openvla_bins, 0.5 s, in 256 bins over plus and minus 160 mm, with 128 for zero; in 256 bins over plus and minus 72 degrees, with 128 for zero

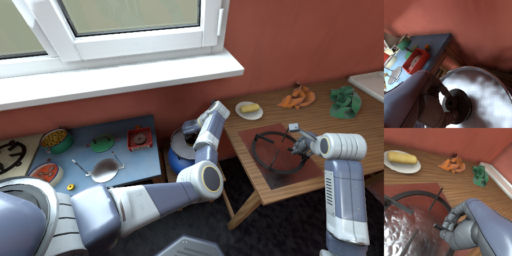R 402 90 618, -8 59 80, 59 -62 52, 0, tips 18 40 124, 21 54 122, 8 55 119, -12 60 122, -23 45 102. L -3 43 798, 0 66 75, 96 20 -18, 14, tips 15 -25 124, 16 -64 125, 6 -45 63, -10 -43 56, -22 -42 51. Base. Head 13 49. Camera 637, 0 -66 -75

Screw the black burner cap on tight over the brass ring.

128 128 128 128 128 128 0 128 128 128 128 128 128 128 128 128 128 128 128 128 128 128 129 128 129 128 143 145 0 128 129 128 128 128 128 128 128 128 128 128 128 128 128 128 128 128 128 128 128
